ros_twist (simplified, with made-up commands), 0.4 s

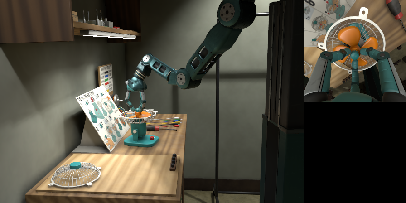R 464 -377 178, 0 0 -100, -99 -10 0, 30, tips 0 -23 152, 20 12 152, -20 11 152. Base. Camera 383 1102 495, 1 -98 -19, -100 0 -3

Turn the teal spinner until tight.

twist: {linear: {x: 0.000, y: -0.002, z: -0.004}, angular: {x: 0.00, y: 0.00, z: 0.00}}
gripper: {position: 0.030}
thumb: {thumb_x: 0.000, thumb_y: 0.000, thumb_z: 0.000}
index: {index_x: 0.000, index_y: 0.000, index_z: 0.000}
middle: {middle_x: 0.000, middle_y: 0.000, middle_z: 0.000}
cmd_vel: {linear: {x: 0.000, y: 0.000}, angular: {z: 0.000}}
